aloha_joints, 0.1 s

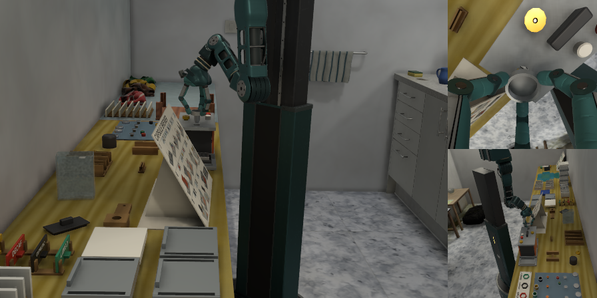R joints 109 -17 139 40 -105 123, 80 -207 213, 0 -1 -100, -81 58 0, 42, tips 0 -29 152, 27 15 152, -25 14 152. Torso joints 836. Base. Camera 1470 1143 620, -72 -63 -27, -66 75 3
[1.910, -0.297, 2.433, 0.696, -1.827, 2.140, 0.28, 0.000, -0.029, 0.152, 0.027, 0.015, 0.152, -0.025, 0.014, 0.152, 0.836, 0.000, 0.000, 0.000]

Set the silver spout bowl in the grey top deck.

[1.908, -0.314, 2.430, 0.690, -1.802, 2.120, 0.18, 0.000, -0.016, 0.148, 0.010, 0.006, 0.146, -0.008, 0.004, 0.145, 0.836, 0.000, 0.000, 0.000]
